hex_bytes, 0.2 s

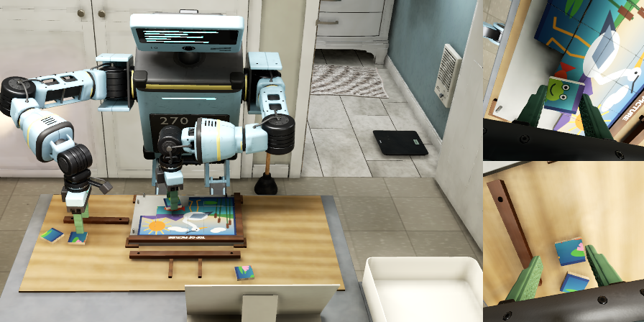R -411 1106 1388, 0 100 0, 2 0 -100, 63. L -166 1104 1501, 0 100 0, 29 0 -96, 47. Base. Camera 1173, 2 54 84, 100 -4 0

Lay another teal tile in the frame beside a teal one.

76584C82E82380A7FB6DC65C73E8338057FD9729C4800800800
